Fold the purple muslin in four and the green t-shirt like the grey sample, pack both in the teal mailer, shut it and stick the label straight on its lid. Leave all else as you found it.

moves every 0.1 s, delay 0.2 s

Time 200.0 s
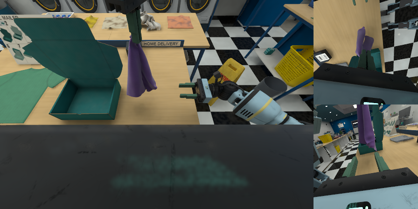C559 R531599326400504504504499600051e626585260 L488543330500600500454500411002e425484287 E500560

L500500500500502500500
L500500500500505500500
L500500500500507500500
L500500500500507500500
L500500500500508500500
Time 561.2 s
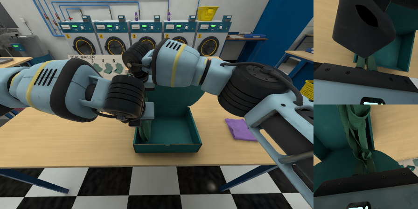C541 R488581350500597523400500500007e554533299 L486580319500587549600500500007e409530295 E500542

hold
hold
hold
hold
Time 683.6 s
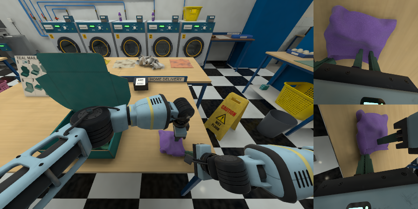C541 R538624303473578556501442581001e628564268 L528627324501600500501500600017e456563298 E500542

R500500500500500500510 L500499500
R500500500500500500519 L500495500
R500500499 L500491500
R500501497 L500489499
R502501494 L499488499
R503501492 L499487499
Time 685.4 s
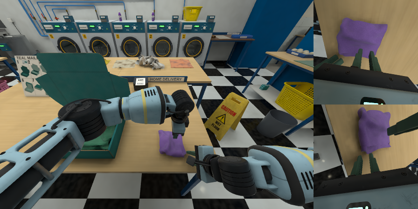C541 R540623300474581552500446584020e629562267 L524615322501600501510499599020e450557300 E500542

R505497502494500499500 L491495495501510499500
R505496502494500499500 L489495495501510499504
R505495502494499498500 L489495494501511500500
R507495503493499498500e500485502 L488494494501513500500
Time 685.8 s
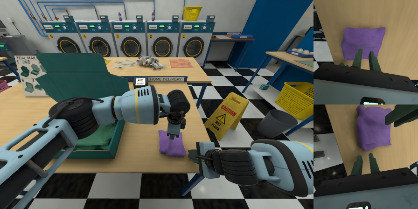C541 R542622301474585545499453588020e630559266 L520613320502600502524497597025e444556301 E500542

R508494504493499498500 L487494494501514500500
R508493505494498498500 L487495494501514499504
R508492506495496499500 L488495494501515499500
R510491508496494499500 L488495495501517499500
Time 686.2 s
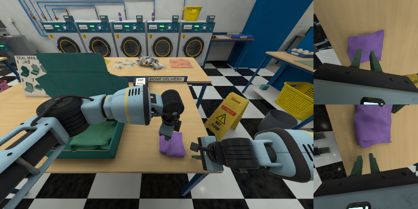C541 R545620302476590537496461592020e631554267 L515611318503600504541495591028e439555301 E500542

R511490511496494499500 L490496496502517499500
R511490512496494498500 L491498497502517499505
R511490512496493498500 L491499498501517500500
R510490513496493499500 L492499499501517500500
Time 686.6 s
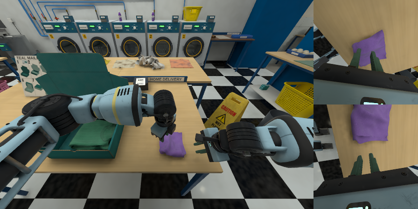C541 R549616306475592529488467594020e633549264 L510609315506600506562492578033e432554301 E500542

R508491512497494499500 L494500500501517501500
R506492511497494499500 L495500500501516501504
R504493511498494499500 L495500500501516501500
R503494510498495499500 L495501500501515501500
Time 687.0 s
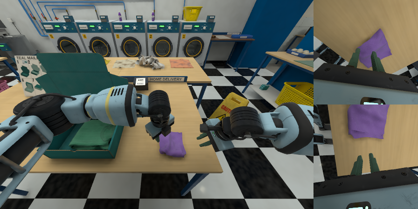C541 R553611311474594521477473594020e634545264 L507609315507600506582491557037e427553300 E500542

R503494509498496499500 L495501500501514501500
R503494509499496500500 L496501500501513501503
R502495508499496500500 L497501500500512500500
R502495507499496500500 L498502500500511500500
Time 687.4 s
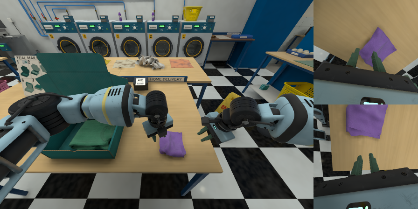C541 R555609315473595516471476593020e633544265 L505609315507600506591491540041e426553300 E500542

R502496507499496500500 L498502500501510501500
R501497506500497499500 L498502500501510501500
R501497505500498499500 L498502500500509500500
R501497505499498500500 L498502500500507500503
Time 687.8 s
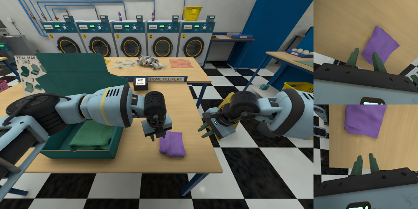C541 R555607318473595513465477591020e632543267 L504610315507600506597492523040e424553300 E500542

R501498504499497500500 L499502500501506501500
R500499504 L500502500501506501500
R500498503500498500500e497496503 L500502500500506500500
R500498503499498500500 L500502500500506500500
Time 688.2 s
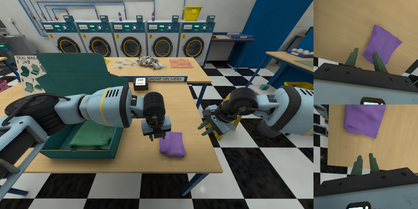C541 R556606320472595512462478590020e631543267 L503611315507600506599492514043e424553300 E500542

hold
hold
hold
L503504502499501500500
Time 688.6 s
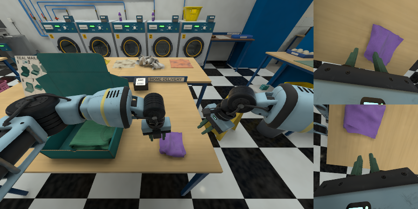C541 R556605321472596510460479589020e630542268 L503612315507600506599493507043e424553300 E500542

L506508503499502500500
L509513504498502501500
L510515505498503501500
L508518504497503501500
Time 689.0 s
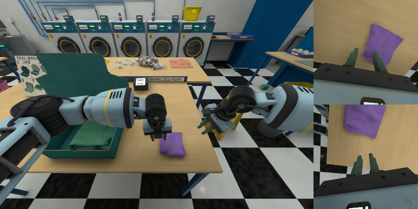C541 R556605321472596510460479589020e630542268 L505614316507600504600493505043e425554300 E500542

L506519503498503501500
L504517502499502501500
L502514501
L501510501
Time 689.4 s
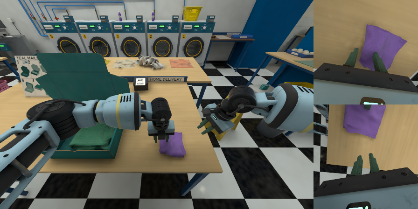C541 R556605321472596510460479589020e630542268 L508623318505600500600495501043e432559300 E500542

L500508501
hold
hold
hold
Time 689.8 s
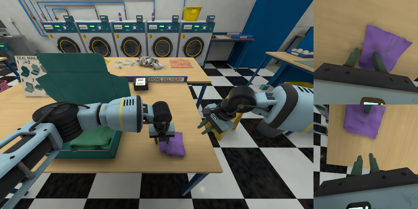C541 R556605321472596510460479589020e630542268 L509626318505600500600495501043e432561300 E500542

hold
L500501500
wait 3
L499501500
hold
L500501500
L500501500
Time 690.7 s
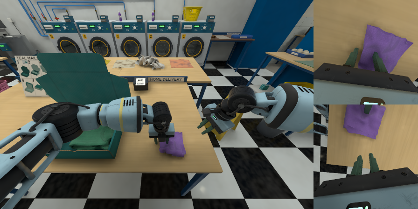C541 R556605321472596510460479589020e630542268 L508626318505600500600495501044e432561300 E500542

L500502500
hold
hold
hold
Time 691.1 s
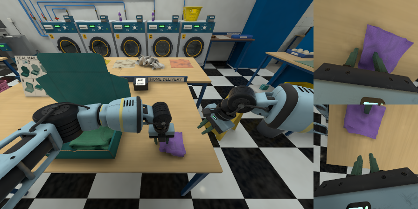C541 R556605321472596510460479589020e630542268 L509627318505600500600495501044e432561300 E500542

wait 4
L501502500500500500495
L502503500499500499490
L503502500
L502502500500500500494
L503502500
